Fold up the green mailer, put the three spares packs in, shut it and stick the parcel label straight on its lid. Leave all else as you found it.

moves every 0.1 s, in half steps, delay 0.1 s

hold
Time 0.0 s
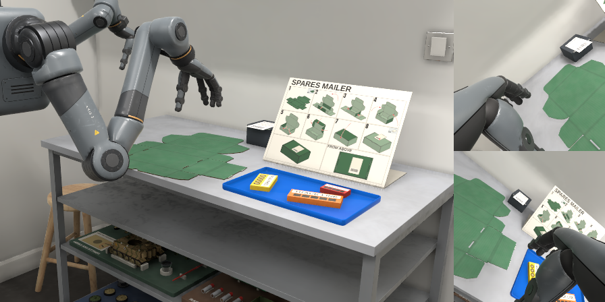C516 R480565597500600500567500574096t517487622i529606624m506607625r482607621e430589541 L424552700499600500433500425096t517513622i529394623m506393625r482393621e331551688

B495500503
B486500509
B478500515
B480500514
hold
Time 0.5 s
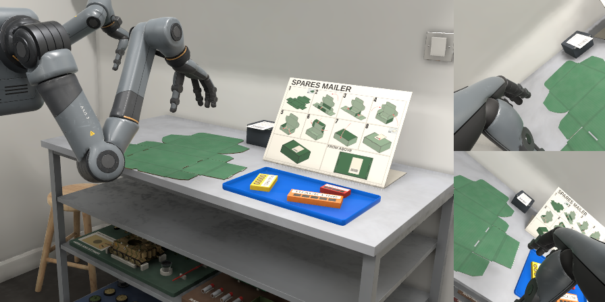C516 R475566595500600500565500576096t517487622i529606624m506607625r482607621e428589538 L417552697499600500436499424096t517513622i529394623m506393625r482393621e325551684

hold
hold
hold
hold
hold
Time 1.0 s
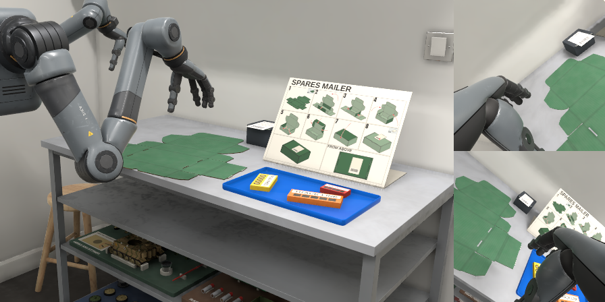C516 R475566596500600500564500577096t517487622i529606623m506607625r482607621e426589538 L416553697499600500436499423096t517513622i529394623m506393625r482393621e321551682

hold
hold
hold
R500506500e500506500 L500506500e500506500
R498520498e500522500 L498518498e500522500
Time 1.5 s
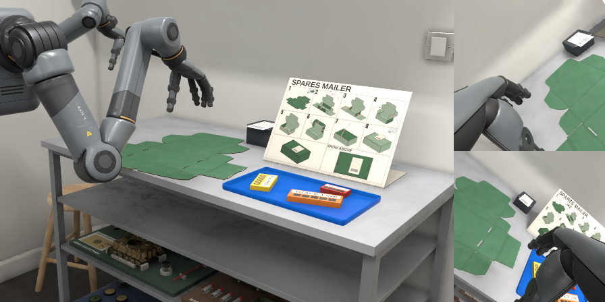C516 R474566595500600500564500577096t517487622i529606623m506607625r482607621e426589538 L415553697499600500436499423096t517513622i529394623m506393625r482393621e322551682

R498536500e500536500 L498536498e500536500
R500544502e500542500 L500544500e500544500
R502540502e502542502 L502542502e500542500
R500528500e504532503 L500528500e502530500
hold
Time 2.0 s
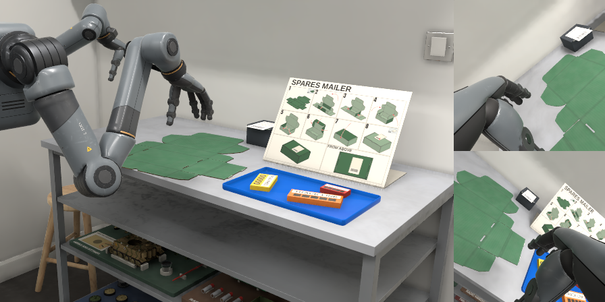C516 R474575596500600500564500577096t517487622i529606623m506607625r482607621e426598537 L415563697499600500436499423096t517513622i529394623m506393625r482393621e321560682

L498500500
R500500498
hold
hold
Rt501500500i500501500
Rt520512503i501507497m500504500r500501500
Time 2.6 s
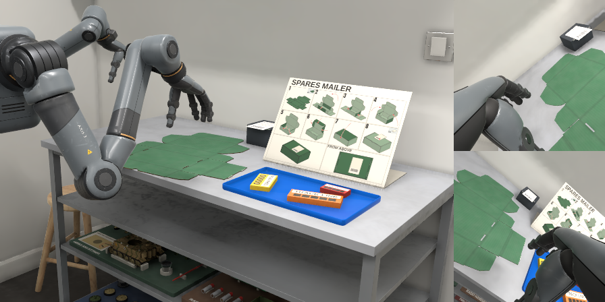C516 R474576595500600500564500577096t517487622i529606623m506607625r482607621e427600538 L415563697499600500436500423096t517513622i529394623m506393625r482393621e322561682

Rt550541496i502520489m500514497r499509497
Rt560571478i503528482m500528491r498516493
Rt537590458i504533473m500537482r497529483
Rt499580455i503521481m500527484
Rt480550471
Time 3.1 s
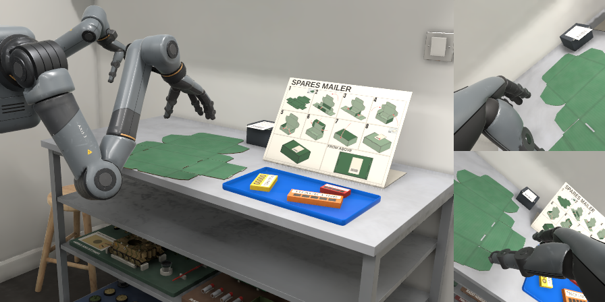C516 R474576595500600500564500577065t582551604i532631609m506635617r480624614e427600538 L415563697499600500436500423096t517513622i529394623m506393625r482393621e321561682

Rm500508492r499509491
Rt488508497i500503496r499507492
Rt493504498 Lt501500500i500499500
Lt520488503i501493497m500496500r500499500
Lt550459496i502480489m500486497r499492497
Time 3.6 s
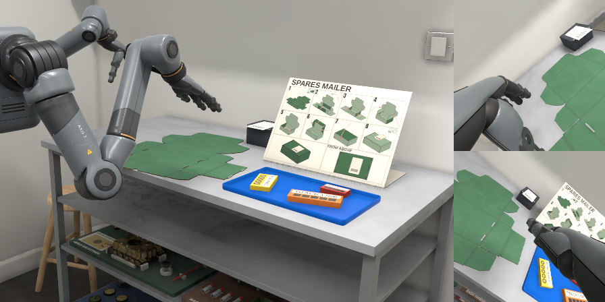C516 R474576595500600500564500577027t560602575i533640600m506653602r478643598e427600538 L415563697499600500436500423096t517513622i529394623m506393625r482393621e321561682

Lt560429478i503472482m500472491r498484493
Lt537411458i504467474m500463482r497471483
Lt499420455i503479481m500473484
Lt480450471m500486489
Lt482478488m500492492r499491491
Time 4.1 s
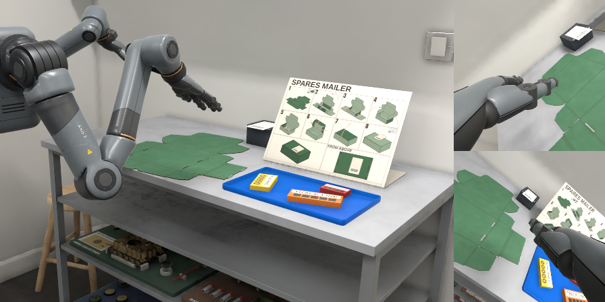C516 R474576595500600500564500577026t558603574i533640600m506653602r478644597e426600538 L415563697499600500436500423047t581421587i533361601m506355610r479366607e322561682

Lt491493497i500497496r499493492
L497508504500504498500t493496498
L490534525501520494500
L481560546503536490500
L475574557504542486500
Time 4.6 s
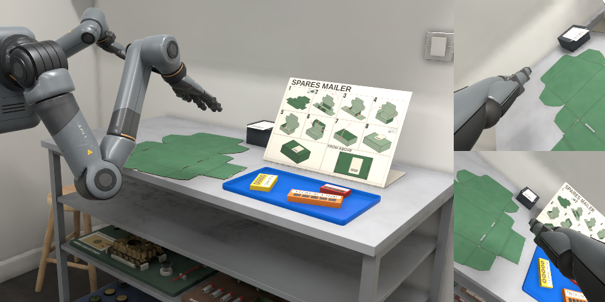C516 R474576595500600500564500577026t558603574i533640600m506653602r478644597e426600538 L414566699501600500431501427027t559397574i533360600m506347602r478356597e318563681

L475578557504544486500
L475576555504544486500
L477576557504542486500
L477576557504542486500
L477576557504542486500
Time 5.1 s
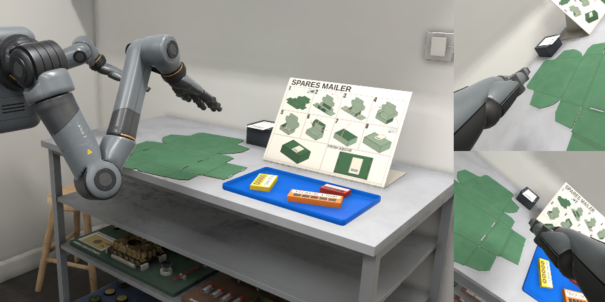C516 R474576595500600500564500577026t558603574i533640600m506653602r478644597e426600538 L408586714513599501409512460027t558397574i533360600m506347602r478356597e299570676

L475574559502542486500
L477574559502542486500
L479574560504542486500
L477572555506542487500
L480566550506538489500
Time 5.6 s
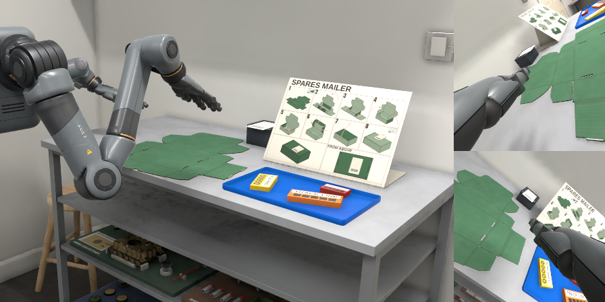C516 R474576595500600500564500577026t558603574i533640600m506653602r478644597e426600538 L402607729525597496403525499027t558397574i533360600m506347602r478356597e300571676

L483558546503534490500
L487544534503526492500
L493524517503514496500
hold
hold
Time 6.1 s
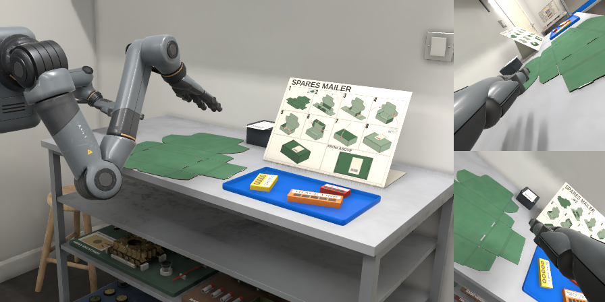C516 R474576595500600500564500577026t558603574i533640600m506653602r478644597e426600537 L399620739532594491409533526027t558397574i533360600m506347602r478356597e317568679

hold
hold
hold
R501500504
R503496519503500496500
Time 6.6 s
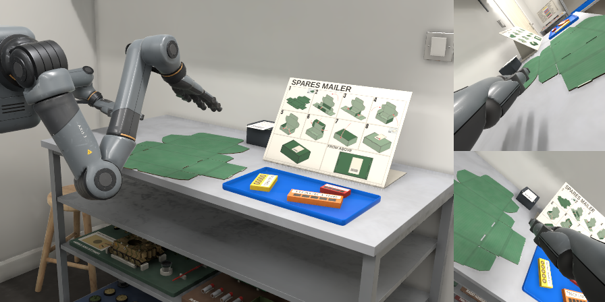C516 R474576595500600500564500577026t558603574i533640600m506653602r478644597e426600538 L399620739531595491409532526027t558397574i533360600m506347602r478356597e317568679

R506492537505500493500e514494498
R507490558510500489500e523488495
R508488578512500488500e529484496
R506488594515500484500e537480497
R500490607517498482500e539476494
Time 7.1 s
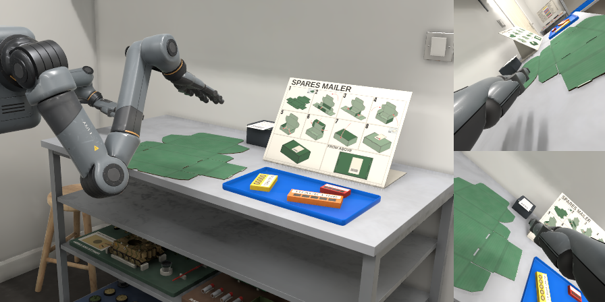C516 R476574608507600506564491576026t558603574i533640600m506653602r478644597e432597538 L399620739531595491409532526027t558397574i533360600m506347602r478356597e317568679

R490496618521494481500e543472494
R481506623521490481500e544466490
R472522621521486481500e546462489
R465536614521484483500e546458487
R459554599520480485500e545456485
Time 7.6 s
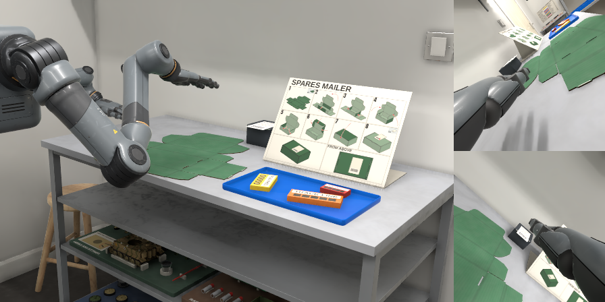C516 R474575640523595522555468577027t558603574i533640600m506653602r478644597e444588537 L398620739531595491409532526027t558397574i533360600m506347602r478356597e317567679

R455570582516474488500e541452480
R455588560511472494500e538450479
R460600536507472497500e534450479
R466608511502472500500e532450477
R473608492495472503500e528452478
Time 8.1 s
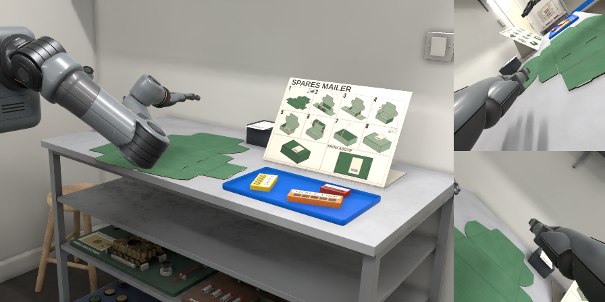C516 R462595660525589538534455583027t558603574i533640600m506653602r478644597e455575533 L398620739531595491409532526027t558397574i533360600m506347602r478356597e317567679

R480606475493474507500e523454479
R487596464491478509500e519458481
R492582458489484508500e513468484
R496564459489488508500e510472487
R499546467493492507500e507478491
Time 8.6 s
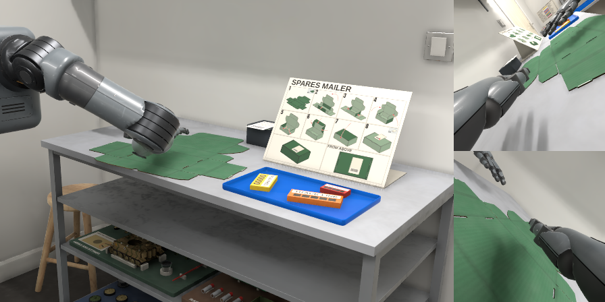C516 R457621653513593535517463591027t558603574i533641599m506653602r478644597e461564528 L399620739531595491409532526027t558397574i533360600m506347602r478356597e317568679

R501528480495496505500
R499512492
hold
hold
hold
